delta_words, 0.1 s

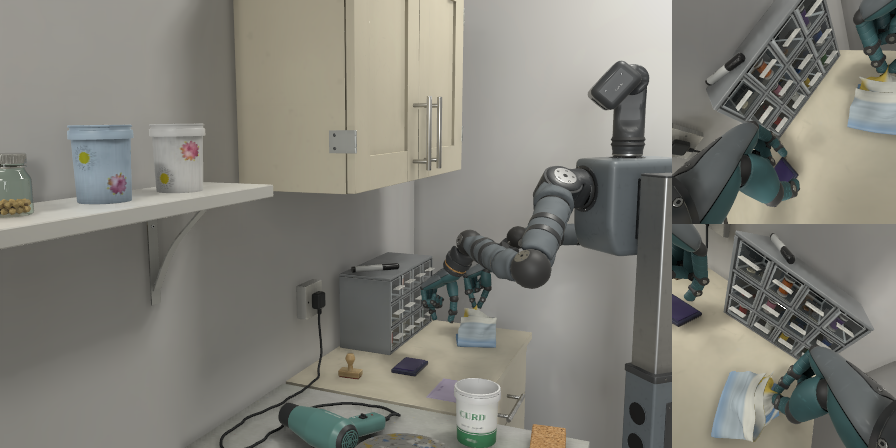R 387 515 1878, -7 99 -11, -91 -2 42, 0, tips 16 34 124, 19 47 124, 6 44 63, -10 41 57, -22 41 51. L 266 498 1695, 3 100 -9, 68 -9 -73, 22, tips 16 -21 125, 15 -72 125, 7 -43 74, -10 -40 66, -22 -39 60. Camera 621, 0 15 99, 100 1 0

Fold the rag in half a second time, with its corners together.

R left 8 up 37 near 19 tipaway 1 open 1t500509497i500491496m500501499r500501499l500501499 L right 0 open 1t500500500i500500500m500500499r500500499l500500500
